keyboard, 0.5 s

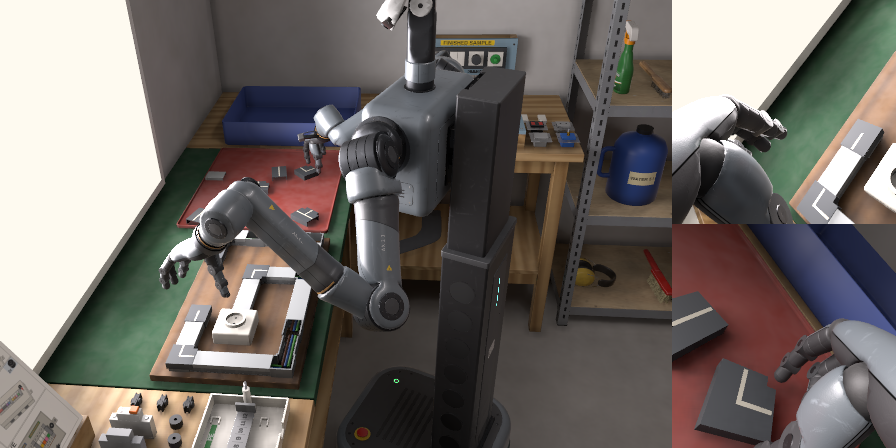R -105 1003 1924, -1 100 1, -36 -1 93, 36, tips 17 11 123, 27 82 125, 6 44 75, -13 41 67. L -300 815 1067, 0 100 0, 87 0 -49, 96, tips 17 13 122, 29 -106 123, 6 -107 125, -18 -107 121. Base. Camera 1839, -2 54 84, 100 4 0

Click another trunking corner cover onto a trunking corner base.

R> f11 x5 thumb 0 4 0 index 0 -4 0
